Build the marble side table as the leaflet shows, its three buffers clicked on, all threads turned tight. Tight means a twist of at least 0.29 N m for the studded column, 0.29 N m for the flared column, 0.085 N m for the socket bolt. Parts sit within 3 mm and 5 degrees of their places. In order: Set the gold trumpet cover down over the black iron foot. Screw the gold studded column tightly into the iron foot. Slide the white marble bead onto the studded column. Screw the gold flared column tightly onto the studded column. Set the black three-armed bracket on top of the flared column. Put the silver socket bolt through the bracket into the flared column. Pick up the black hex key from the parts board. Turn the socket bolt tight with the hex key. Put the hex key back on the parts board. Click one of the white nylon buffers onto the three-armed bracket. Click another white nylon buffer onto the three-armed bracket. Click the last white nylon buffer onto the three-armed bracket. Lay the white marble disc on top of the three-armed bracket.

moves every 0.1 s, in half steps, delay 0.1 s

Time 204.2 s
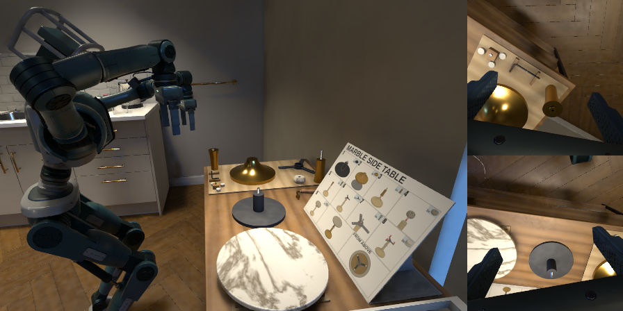C521 R452546441500600500454500589110e408507380 L444571542499600500453500589110e385531585

hold
B501498499
B503494498
B506489496
B509483494
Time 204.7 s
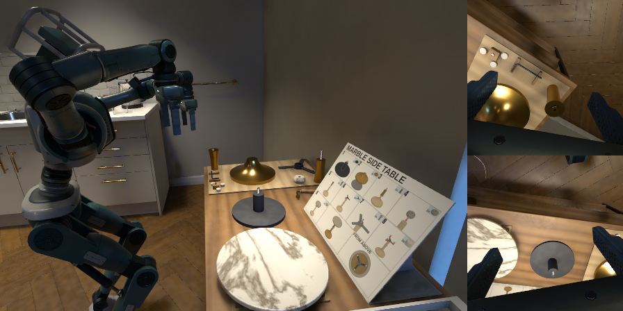C521 R453546438500600500454500589110e410507378 L447571540499600500454500589110e388531584

B512478492
B514473491
B516470490
B517468489
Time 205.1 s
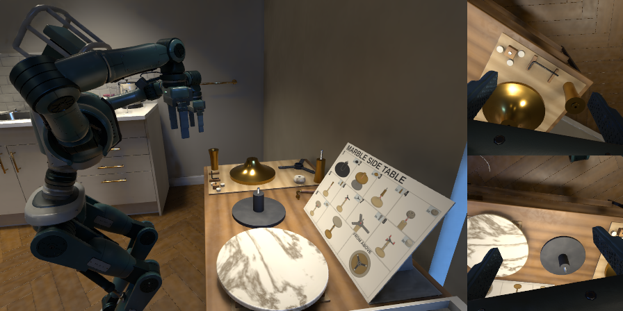C521 R463546428500600500457500590110e417507369 L459571529499600500456500590110e402531575

B518466488
B518464488
B518465488
B518466488
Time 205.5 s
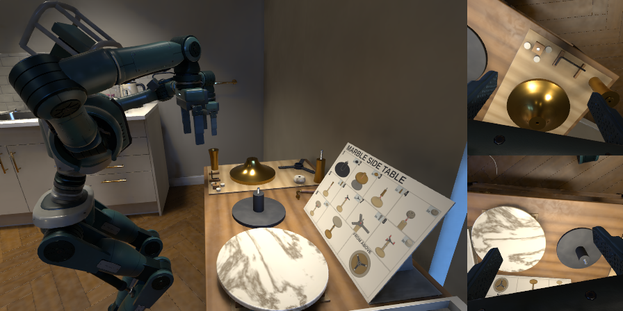C521 R475546413500600500460500592110e427507356 L475571515499600500460500592110e419531562

B517468489
B515471490
B513475491
B511480493
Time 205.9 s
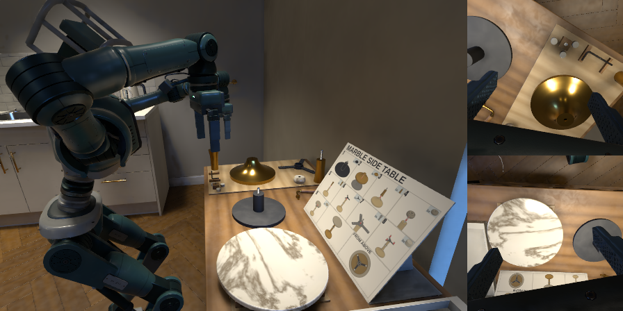C521 R485546400500600500463500593110e435507345 L488571502499600500463499593110e434531551

B509484495
B505490496
B502495498
hold
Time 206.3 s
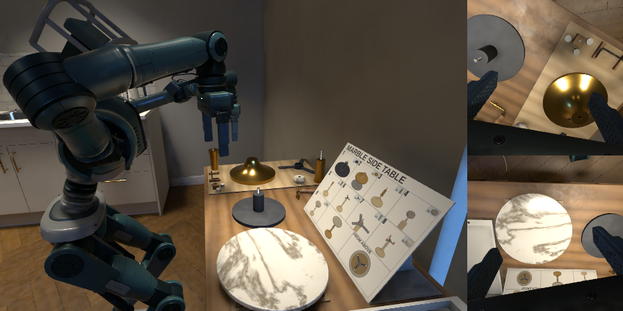C521 R488546395500600500464500593110e438507341 L493571497499600500464499593110e439531547

hold
hold
hold
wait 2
L499502496496498501500
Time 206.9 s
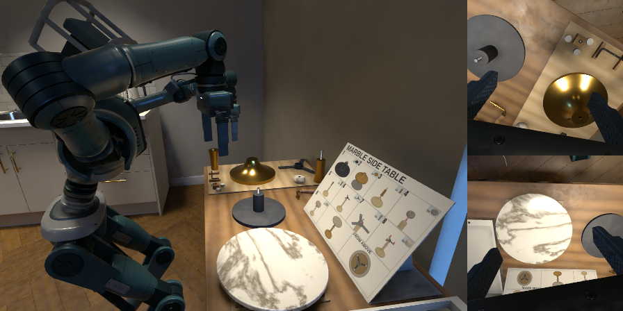C521 R488546396500600500464500593110e438507341 L493571497499600500464500593110e439531547

L497502489491494503500
L497504483486490503500e496498507
L496504479480488505500e493496510
L493502473476484507500e494502511
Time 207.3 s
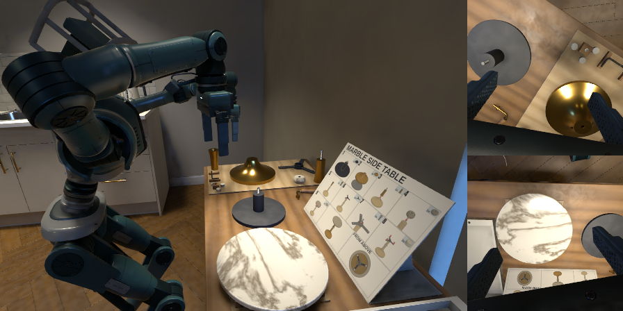C521 R488546396500600500464500593110e438507341 L492572494497599489457508590110e438531548

L495500466470480509500e493502513
L495496460464474512500e490502515
L498490458460470514500e491506517
L499480456457466516500e488504520
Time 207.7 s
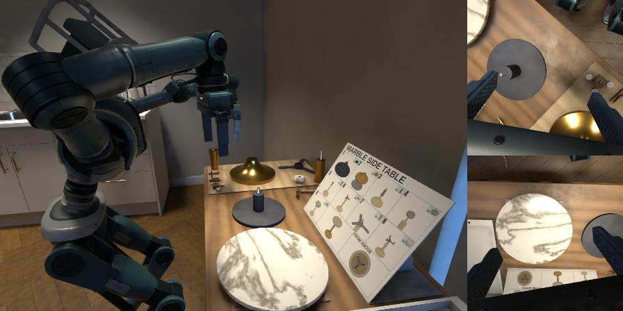C521 R488546396500600500464500593110e438507341 L491571485493593463440525576110e437532551

L504472455453460520500e487502521
L511464456449454527500e487506521
L518452461444450532500e486506522
L527442471443446536500e480502525
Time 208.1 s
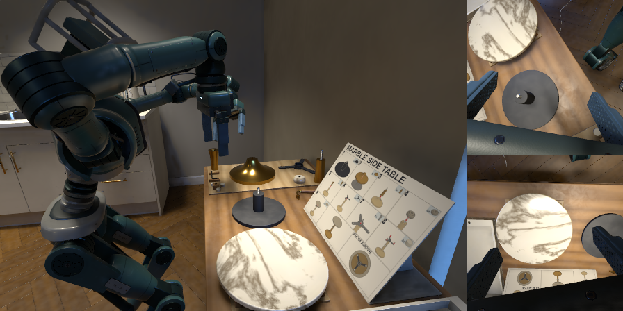C521 R488546396500600500464500593110e438507341 L493563475496571429413532538110e434532556

L540434484441442540500e480502525
L554430498438440546500e478508527
L566428519436436551500e483510525
L576432541434436556500e478510527
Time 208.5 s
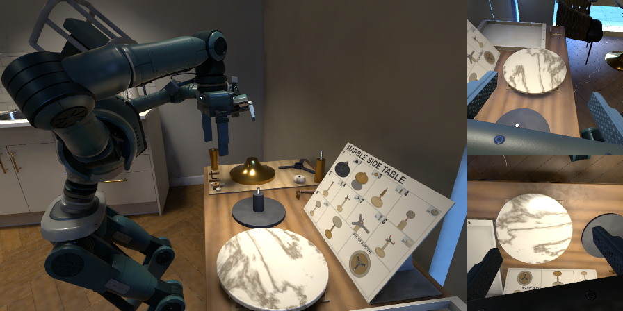C521 R488546396500600500464500593110e438507341 L505547475517533407402503483110e429533561

L584438564433434560500e476506526
L591450585430434563500e473506526
L590466607427434563500e473508526
L586488626427436565500e474510525
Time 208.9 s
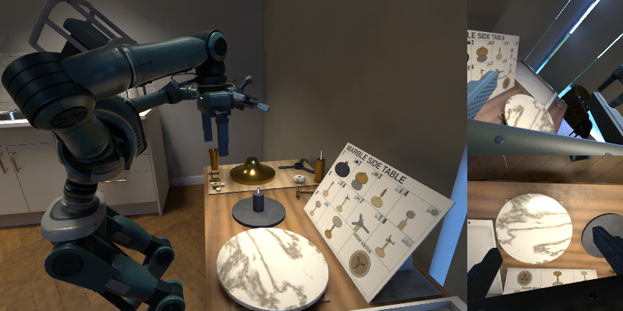C521 R488546396500600500464500593110e438507341 L524537493556502417433442454110e424534567

L578510644424436568500e476510524
L566532651424436565500e473510524
L550552655425436564500e471506522
L530570652424438562500
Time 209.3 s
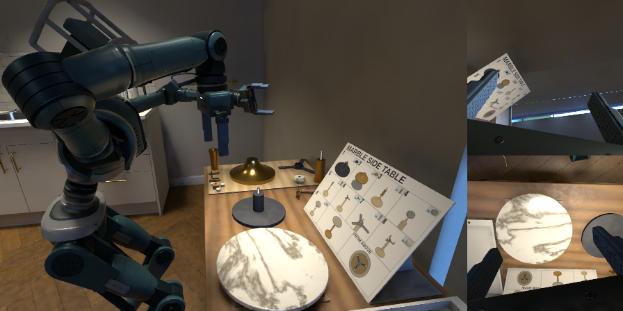C521 R488546396500600500464500593110e438507341 L539543526589502454494402483110e418536572

L510584646427440560500
L492598636430444557500e473504518
L476602618433446554500
L462604601434448553500
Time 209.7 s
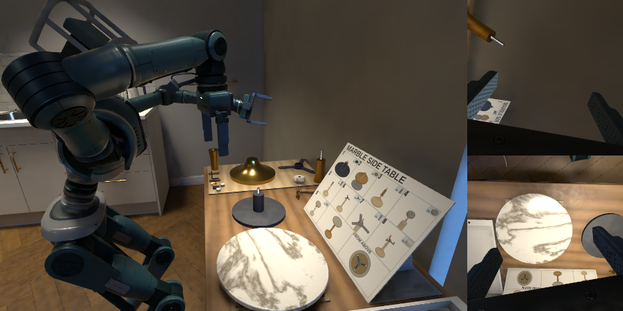C521 R488546396500600500464500593110e438507341 L538564556595529488531415543110e412537576

L449602585437448550500
L442596567444452546500e479508512
L440588550448458542500e481502510
L440576539456462537500e483500508
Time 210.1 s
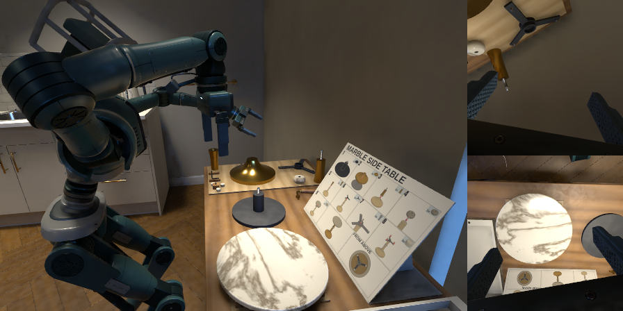C521 R488546396500600500464500593110e438507341 L525586572581559501530457585110e407539579

L442566526461466535500e484500507
L445556518466470531500e484502507
L452544511470476526500e489504505
L460536505476480521500e490502504
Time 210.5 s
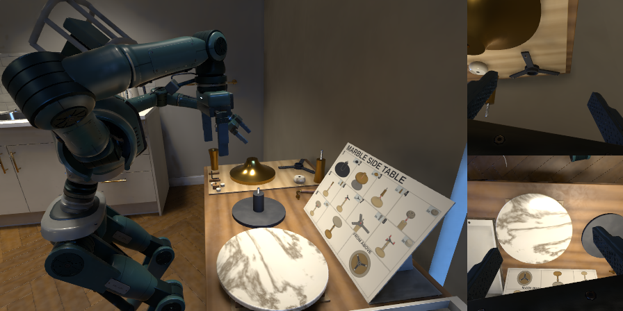C521 R488546396500600500464500593110e438507341 L513598576565576499515488598110e404540581

L467528504481484515500e494498503
L476518501487490513500e496498501
L486508500493496507500e499500501
L497502500497498503500e500500500
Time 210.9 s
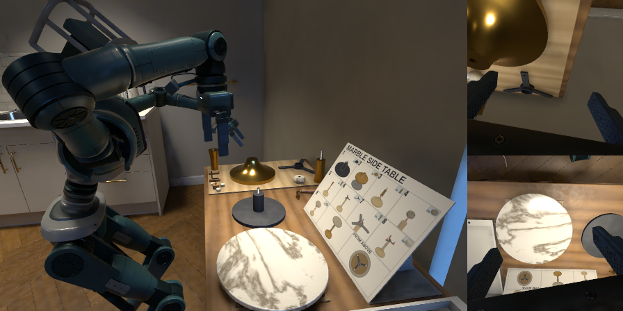C521 R488546396500600500464500593110e438507341 L507603577558582496507500600110e403539581

Le500504500
hold
L500500500
hold
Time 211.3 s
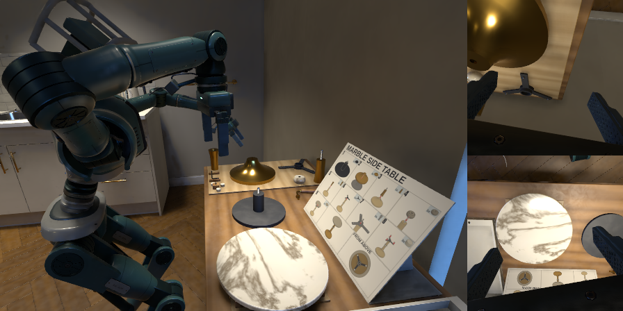C521 R488546396500600500464500593110e438507341 L507603577557582496506500600110e403540581

hold
R501502499503502500500
R503506497506504500500
R503510494508506500500
R506512494510508499500
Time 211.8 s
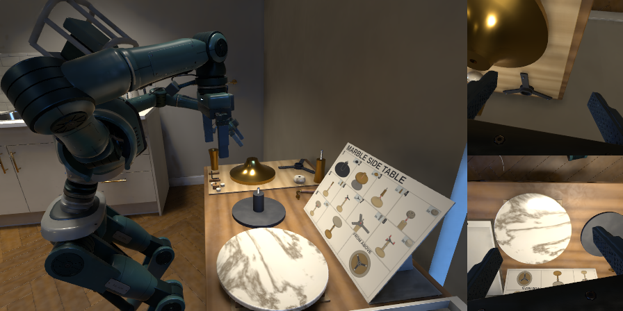C521 R489547395500600504467496594110e438510339 L508603577557582496506500600110e403540581

R507514496513510499500
R506518497517510500500
R508524500518510502500
R511526506520512500500
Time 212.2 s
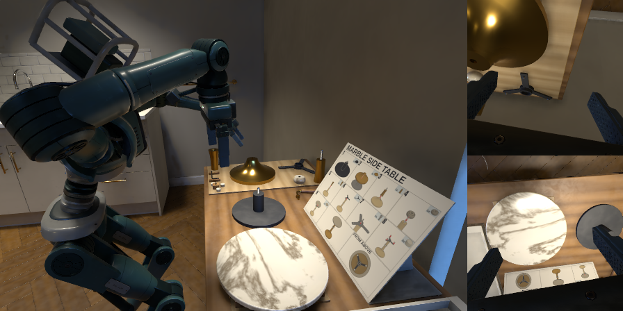C521 R490551394500599516474484595110e439520335 L508603577557582496506500600110e403540581

R513528513523512500500
R512532521524510502500
R512534530524510505500
R514534540525508506500e531576500
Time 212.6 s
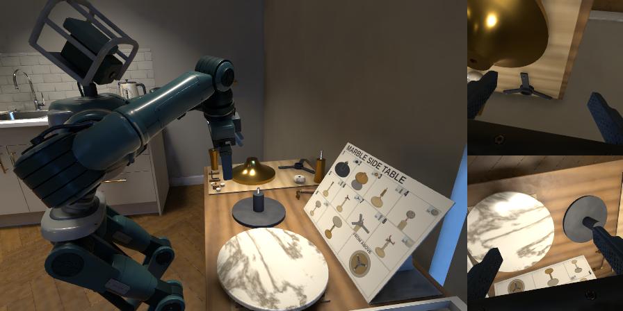C521 R493557397501595531482469593110e441532332 L508603577557582496506500600110e403540581

R518538550525508509500e539582509
R522544557522512514500e546584519
R523554567517514520500e557576533
R523560578511514523500e563570545
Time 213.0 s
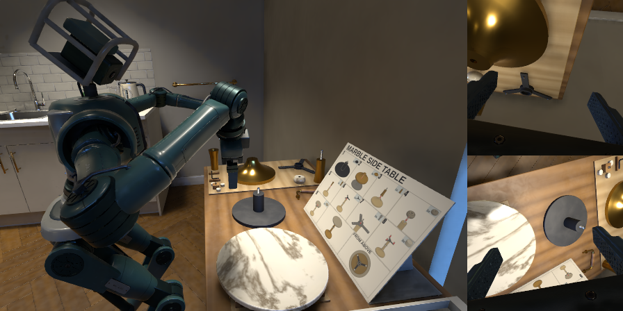C521 R498569410495587549496451587110e453554336 L508603577557582496506500600110e403540581

R521562591505512523500e567570558
R514562603501510521500e570558569
R504558613497506520500e570542577
R494552620491504517500e571532587
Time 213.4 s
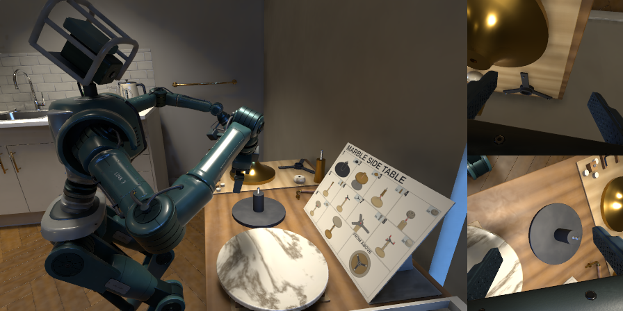C521 R501583433483584551512450586110e468567351 L508603577557582496506500600110e403540581

R485546626486502511500e571518599
R475540624482500504500e565504601
R468536620479500498500e558490606
R467532613476500493500e551480610
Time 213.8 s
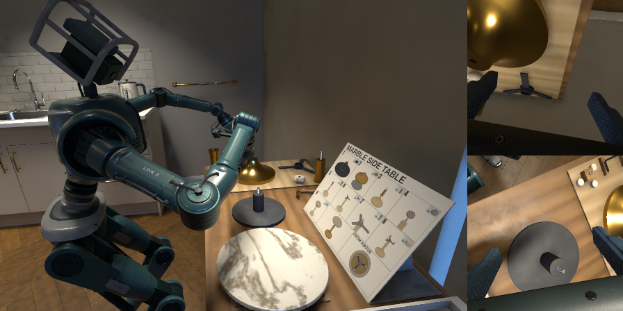C521 R496593461478590538515464592110e483568374 L508603577557582496506500600110e403540581

R466530603475498485500e542468610
R465528590475498480500e532460605
R466526580476500476500e522456604
R473524570478500471500e514450598
